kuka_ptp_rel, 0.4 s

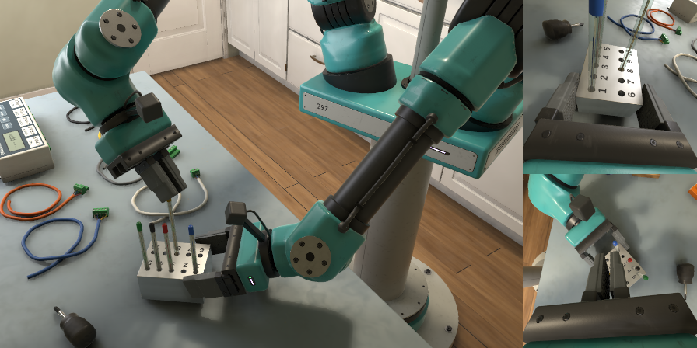R joints -13 59 54 26 65 91, 776 -2 179, -2 69 -72, 100 3 -1, 6. L joints 1 61 79 94 40 37, 763 30 43, 54 -79 -31, -83 -56 0, 75. Camera 1120 451 606, -62 -52 -59, -64 77 0

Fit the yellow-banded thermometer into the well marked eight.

R: PTP_REL {A1 0.27, A2 0.52, A3 0.38, A4 0.18, A5 -0.70, A6 -0.68}
R: GRIP(0.0)
L: GRIP(65.0)
